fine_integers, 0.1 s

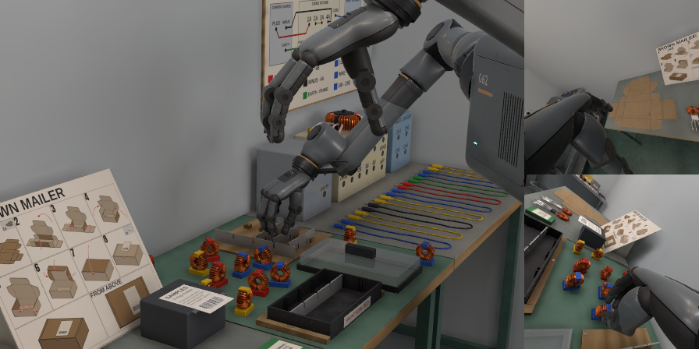R 400 -471 92, 10 1 -100, 92 38 9, 14, tips 17 32 123, 25 62 124, 6 62 124, -13 40 67. L 493 352 503, 0 0 -100, -100 0 0, 96, tips 17 13 122, 29 -106 123, 6 -107 125, -18 -107 121. Base. Camera 690 1203 687, -14 -95 -27, -99 14 1
39951,-47126,9233,17102,25400,900,1362,1706,3196,12307,2490,6225,12420,560,6190,12438,-1310,4024,6671,49276,35154,50348,22205,-22222,13,9600,1684,1265,12195,2906,-10598,12349,560,-10690,12459,-1799,-10703,12099,0,0,0

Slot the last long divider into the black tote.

41341,-51619,9424,14006,27371,1181,1347,1714,3203,12308,2531,6288,12470,560,6134,12436,-1312,4024,6682,49340,35191,50310,22204,-22218,-2,9600,1684,1263,12196,2906,-10597,12349,560,-10689,12459,-1799,-10703,12099,-16,-2,1
